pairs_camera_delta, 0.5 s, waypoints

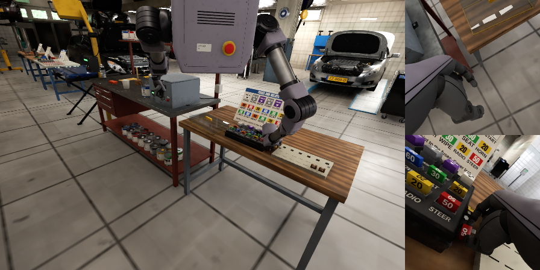R 436 82 1214, 6 81 58, 69 -45 57, 6, tips 14 30 123, 22 60 124, 5 44 69, -11 40 62, -27 38 57. L -330 -264 1394, -30 95 -9, -54 -25 -80, 24, tips 15 -20 124, 23 -73 125, 5 -44 74, -11 -40 66, -27 -38 59. Base. Camera 631, 4 -89 -46

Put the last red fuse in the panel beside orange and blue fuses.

R: position x=+39 y=+2 z=-70 rotation rx=-6.8 ry=+4.1 rz=+7.9 grip=-6 thumb thumb_x=+1 thumb_y=+2 thumb_z=+0 index index_x=+0 index_y=-2 index_z=+0 middle middle_x=+0 middle_y=+0 middle_z=-5 ring ring_x=+0 ring_y=+1 ring_z=-4 little little_x=+0 little_y=+1 little_z=-4 | L: position x=+0 y=+0 z=+0 grip=+1 thumb thumb_x=+0 thumb_y=+0 thumb_z=+0 index index_x=+0 index_y=+0 index_z=+0 middle middle_x=+0 middle_y=+0 middle_z=+1 ring ring_x=+0 ring_y=+0 ring_z=+0 little little_x=+0 little_y=+0 little_z=-1 | base forward=+0 left=+0 turn_left=+0.0
